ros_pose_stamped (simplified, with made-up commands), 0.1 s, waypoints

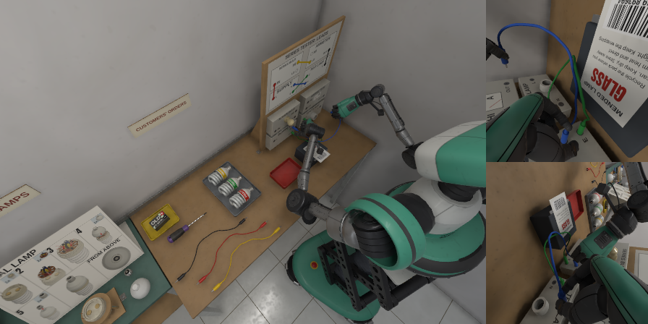R 595 -172 169, 66 0 -75, -23 95 -20, 2, tips 16 34 124, 17 56 126, 6 45 63, -10 43 56, -22 42 51. L 622 14 95, 63 33 -71, -23 94 23, 8, tips 15 -29 124, 16 -61 125, 7 -43 74, -10 -40 66, -21 -39 60. Base. Camera 8 592 1053, 51 -21 -84, -44 -90 -4
right_pose: {position: {x: 0.5954, y: -0.1718, z: 0.1693}, orientation: {x: -0.145, y: 0.925, z: -0.055, w: 0.347}}
right_gripper: {position: 0.0016}
right_thumb: {thumb_x: 0.0164, thumb_y: 0.0340, thumb_z: 0.1241}
right_index: {index_x: 0.0171, index_y: 0.0564, index_z: 0.1256}
right_middle: {middle_x: 0.0065, middle_y: 0.0449, middle_z: 0.0629}
right_ring: {ring_x: -0.0101, ring_y: 0.0432, ring_z: 0.0558}
right_little: {little_x: -0.0219, little_y: 0.0417, little_z: 0.0511}
left_pose: {position: {x: 0.6219, y: 0.0144, z: 0.0946}, orientation: {x: -0.070, y: 0.921, z: 0.152, w: 0.351}}
left_gripper: {position: 0.0077}
left_thumb: {thumb_x: 0.0148, thumb_y: -0.0295, thumb_z: 0.1241}
left_index: {index_x: 0.0161, index_y: -0.0608, index_z: 0.1250}
left_middle: {middle_x: 0.0066, middle_y: -0.0434, middle_z: 0.0742}
left_ring: {ring_x: -0.0099, ring_y: -0.0400, ring_z: 0.0661}
left_little: {little_x: -0.0215, little_y: -0.0386, little_z: 0.0597}
base: {forward: 0.0000, left: 0.0000, turn_left: 0.000}

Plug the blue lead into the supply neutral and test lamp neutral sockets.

right_pose: {position: {x: 0.5973, y: -0.1707, z: 0.1688}, orientation: {x: -0.141, y: 0.926, z: -0.055, w: 0.347}}
right_gripper: {position: 0.0000}
right_thumb: {thumb_x: 0.0184, thumb_y: 0.0472, thumb_z: 0.1200}
right_index: {index_x: 0.0191, index_y: 0.0419, index_z: 0.1197}
right_ring: {ring_x: -0.0103, ring_y: 0.0435, ring_z: 0.0556}
right_little: {little_x: -0.0212, little_y: 0.0408, little_z: 0.0520}
left_pose: {position: {x: 0.6302, y: 0.0170, z: 0.0964}, orientation: {x: -0.073, y: 0.918, z: 0.152, w: 0.360}}
left_gripper: {position: 0.0114}
left_thumb: {thumb_x: 0.0149, thumb_y: -0.0294, thumb_z: 0.1241}
left_index: {index_x: 0.0121, index_y: -0.0691, index_z: 0.1261}
left_middle: {middle_x: 0.0066, middle_y: -0.0434, middle_z: 0.0740}
left_ring: {ring_x: -0.0099, ring_y: -0.0399, ring_z: 0.0661}
left_little: {little_x: -0.0216, little_y: -0.0397, little_z: 0.0583}
base: {forward: 0.0006, left: -0.0001, turn_left: 0.000}
